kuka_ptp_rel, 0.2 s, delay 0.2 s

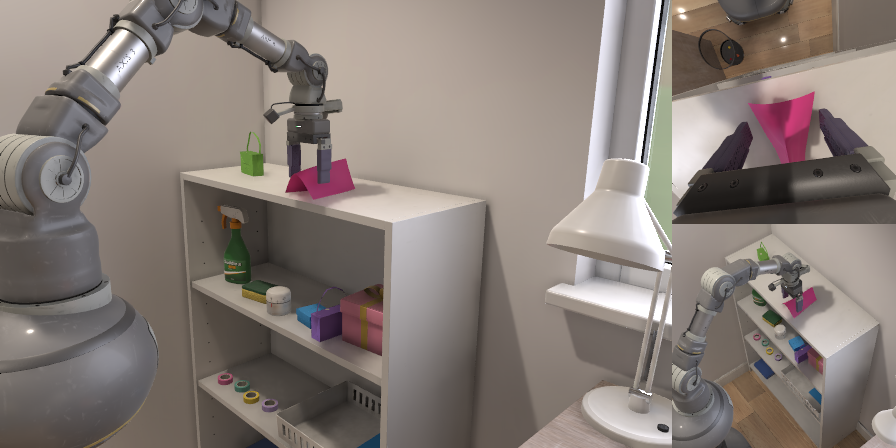R joints -17 40 -14 76 10 66 4, 603 87 1095, 0 0 -100, 3 100 0, 94. Torso joints 178. Camera -189 -866 1288, 66 72 -24, 74 -68 0

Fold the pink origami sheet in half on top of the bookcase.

PTP_REL {A1 -0.99, A2 0.33, A3 -1.75, A4 -0.22, A5 1.24, A6 0.32, A7 -0.81}
GRIP(53.6)
